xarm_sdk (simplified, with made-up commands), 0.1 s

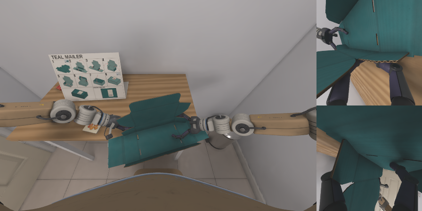R 378 -96 887, 27 79 -55, -96 18 -21, 94, tips 0 -52 147, 0 59 144. L 355 131 906, 9 -74 -66, -7 66 -75, 10, tips 0 12 145, 0 -15 147. Base. Head 0 52. Camera 91 -1 1436, 62 0 -79, 0 -100 0
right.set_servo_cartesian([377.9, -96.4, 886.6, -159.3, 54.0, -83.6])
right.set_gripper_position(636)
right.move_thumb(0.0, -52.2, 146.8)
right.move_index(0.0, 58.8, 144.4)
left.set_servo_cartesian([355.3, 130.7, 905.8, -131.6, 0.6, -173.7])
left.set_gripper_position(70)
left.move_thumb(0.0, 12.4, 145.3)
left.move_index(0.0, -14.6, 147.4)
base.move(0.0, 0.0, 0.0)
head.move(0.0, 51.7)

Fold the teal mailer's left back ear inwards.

right.set_servo_cartesian([380.9, -98.2, 873.2, -154.6, 51.9, -80.8])
right.set_gripper_position(529)
right.move_thumb(0.0, -50.9, 147.1)
right.move_index(0.0, 43.9, 147.2)
left.set_servo_cartesian([320.2, 181.3, 902.6, -132.1, 0.1, -178.7])
left.set_gripper_position(59)
left.move_thumb(0.0, 13.4, 146.3)
left.move_index(0.0, -13.3, 146.4)
